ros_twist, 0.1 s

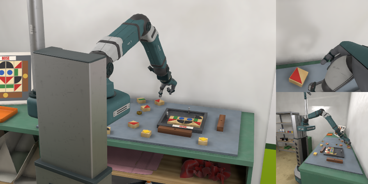R 779 65 89, 17 36 -92, 91 -42 0, 35, tips 15 12 124, 15 81 125, 7 43 74. Base. Camera -1081 -833 821, 82 47 -33, 51 -86 2

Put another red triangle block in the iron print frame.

twist: {linear: {x: 0.035, y: 0.071, z: -0.061}, angular: {x: 0.01, y: 0.00, z: 0.09}}
gripper: {position: 0.035}
thumb: {thumb_x: 0.000, thumb_y: 0.000, thumb_z: 0.000}
index: {index_x: 0.000, index_y: 0.000, index_z: 0.000}
middle: {middle_x: 0.000, middle_y: 0.000, middle_z: 0.000}
cmd_vel: {linear: {x: 0.000, y: 0.000}, angular: {z: 0.00}}
